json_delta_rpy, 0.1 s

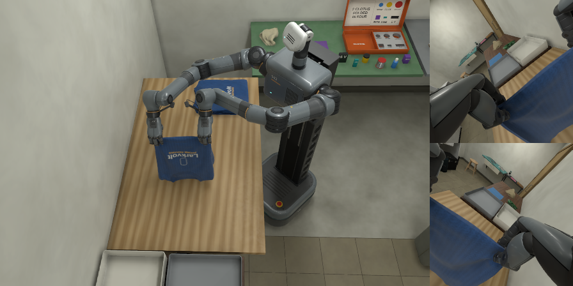R 707 -261 368, 1 0 -100, 69 73 1, 4, tips 16 31 124, 24 51 125, 6 51 125, -13 49 122. L 553 -120 367, 0 1 -100, -69 -72 0, 5, tips 17 -29 124, 24 -51 125, 6 -51 125, -13 -49 122. Base. Camera 1140 707 1758, -36 -46 -81, -74 67 -5

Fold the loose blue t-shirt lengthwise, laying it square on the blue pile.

{"right": {"position": {"x": 0.7, "y": 0.2, "z": 8.1}, "grip": 0.00}, "left": {"position": {"x": -0.4, "y": -0.8, "z": 8.1}, "grip": 0.00}}
